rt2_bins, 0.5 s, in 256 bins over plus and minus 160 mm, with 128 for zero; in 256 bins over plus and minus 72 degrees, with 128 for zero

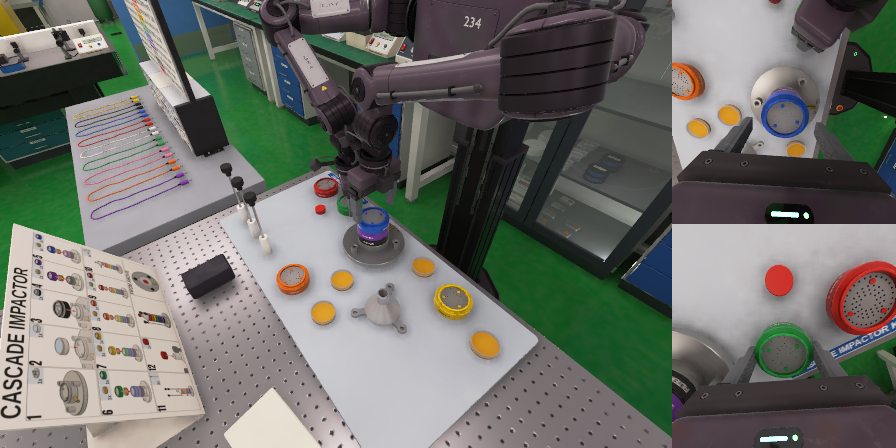R 324 -134 29, 0 0 -100, -43 -90 0, 76. L 366 26 143, 0 0 -100, -100 -1 0, 89. Base. Camera 728 465 652, -36 -62 -70, -82 56 -7

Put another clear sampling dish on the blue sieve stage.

0 128 128 128 128 128 128 101 128 189 98 128 128 128 98 128 128 128
